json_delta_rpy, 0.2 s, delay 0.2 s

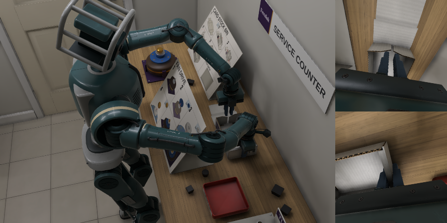R 537 -181 885, 1 -1 -100, 0 -100 1, 10. L 531 10 941, 0 -5 -100, 100 -4 0, 12. Base. Camera 103 -1014 2153, 10 67 -74, 98 -20 -5

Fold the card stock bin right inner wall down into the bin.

{"right": {"position": {"x": -0.5, "y": -0.5, "z": 1.2}, "grip": 0.08}, "left": {"position": {"x": -4.2, "y": -0.9, "z": 2.7}, "rotation": {"roll": 0.6, "pitch": -0.1, "yaw": -4.5}, "grip": 0.00}}
